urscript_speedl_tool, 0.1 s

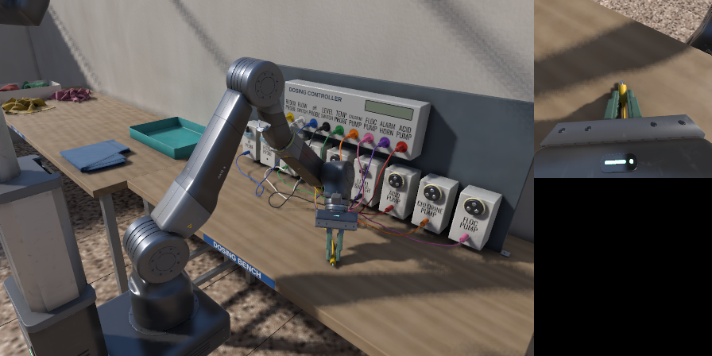R 187 599 781, -9 82 -57, -99 0 15, 13. Base. Camera 615, 1 43 90, 100 -1 0

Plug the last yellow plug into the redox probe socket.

speedl(in_tool([0.076, 0.044, -0.090, 0.07, -0.10, -0.22]), a=5)
rq_move(255)
set_base([0.000, 0.000, 0.00])
